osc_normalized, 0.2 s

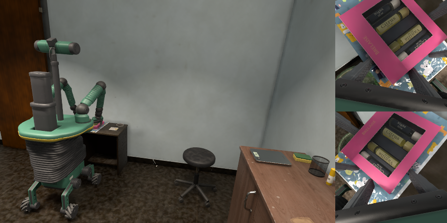R 492 -94 557, 27 31 -91, 77 -63 1, 88. L 495 40 546, 26 -31 -91, -78 -62 -1, 93. Base. Camera -1497 -1128 1453, 95 11 -30, 13 -99 6

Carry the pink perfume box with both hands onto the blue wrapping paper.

[0.001, 0.000, -0.049, 0.000, 0.000, 0.000, -0.56, 0.001, 0.002, -0.009, 0.000, 0.000, 0.000, -0.65, 0.000, 0.000, 0.000]
